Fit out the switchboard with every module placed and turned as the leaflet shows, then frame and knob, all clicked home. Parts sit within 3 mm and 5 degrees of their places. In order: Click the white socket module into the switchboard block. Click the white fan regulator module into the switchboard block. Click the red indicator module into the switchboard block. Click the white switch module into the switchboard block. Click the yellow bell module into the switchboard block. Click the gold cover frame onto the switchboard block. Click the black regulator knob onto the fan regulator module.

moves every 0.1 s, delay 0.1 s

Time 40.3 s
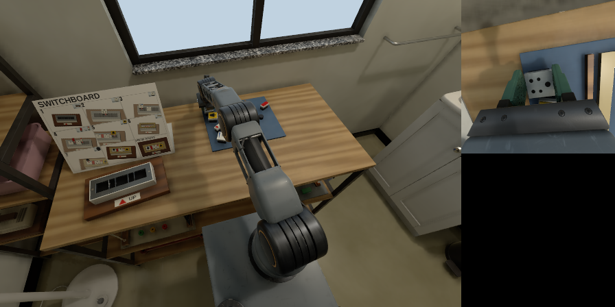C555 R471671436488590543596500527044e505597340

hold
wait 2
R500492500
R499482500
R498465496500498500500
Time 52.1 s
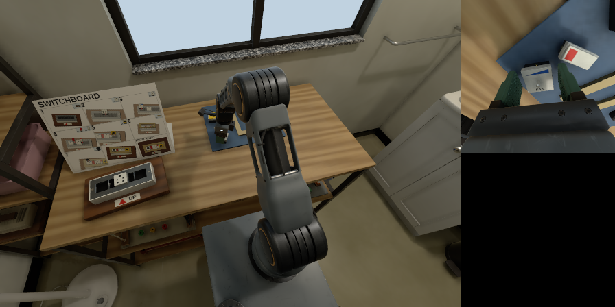C555 R490672388487599502518500598055e515565327

hold
hold
hold
hold
R500493500
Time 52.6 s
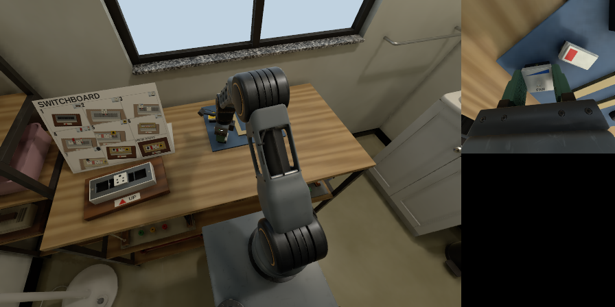C555 R490672388487599502518500598043e515565327

R499485499
R491479494
R480477488500501500500
R465478479500505500500
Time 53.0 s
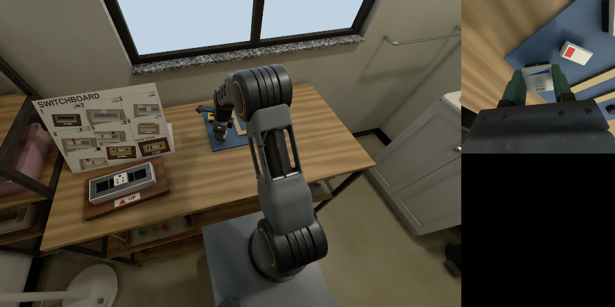C555 R487666387487599503518500598043e515562324

R454482472500510500500
R447487468500514500500
R445491467500516500500
R445493467500517500500
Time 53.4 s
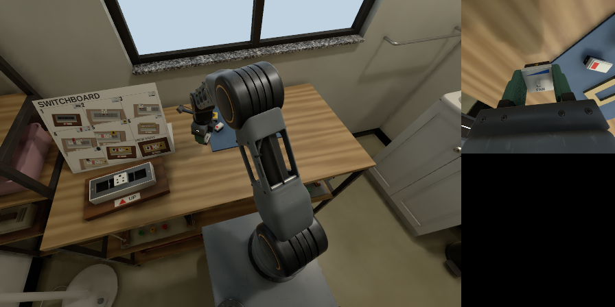C555 R465658373488599505536499593043e506555313

R445494467500518500500
R445494467500518500500
R445494467500518500500
R445494467500518501500
